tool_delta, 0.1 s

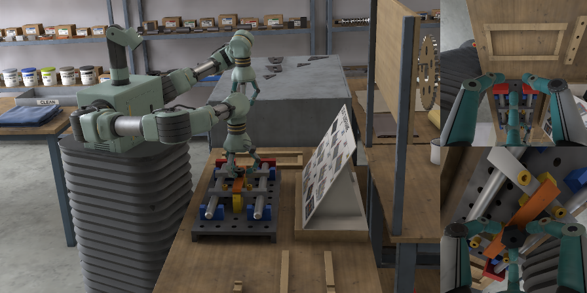R 16 738 1676, 0 100 -1, -100 0 -1, 45, tips 0 -31 132, 27 15 132, -26 15 132. L 58 597 2038, 0 100 0, 93 0 37, 35, tips 0 26 147, 22 -13 147, -23 -13 147. Base. Camera 867, -2 35 94, 100 7 0

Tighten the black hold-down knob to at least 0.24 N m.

R500501499500499427501t500500499i500500500m500500500 L500500500500500500501t500500500i499501500m500500500 B500500500
